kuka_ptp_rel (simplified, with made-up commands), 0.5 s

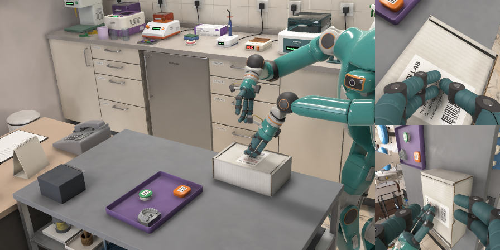R joints 31 57 -7 122 -119 67 14, 516 -229 177, 63 43 -65, -58 -29 -76, 45, tips 0 -32 146, 12 30 147, -12 30 147. L joints 86 28 -68 77 -111 57 -60, 586 -82 106, 34 -42 -84, -64 -76 12, 0, tips 0 11 145, 12 -4 146, -12 -5 145. Torso joints 471. Base. Camera 1426 1034 853, -43 -80 -41, -86 50 -7

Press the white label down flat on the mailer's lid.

R: PTP_REL {A1 -0.31, A2 3.12, A3 3.62, A4 -7.65, A5 7.98, A6 -1.89, A7 -8.89}
R: GRIP(45.0)
L: PTP_REL {A1 1.62, A2 1.18, A3 -1.38, A4 9.28, A5 -6.46, A6 2.96, A7 9.80}
L: SET_thumb({thumb_x 0.0, thumb_y -4.0, thumb_z 0.3})
L: SET_middle({middle_x 0.0, middle_y 1.1, middle_z -0.1})
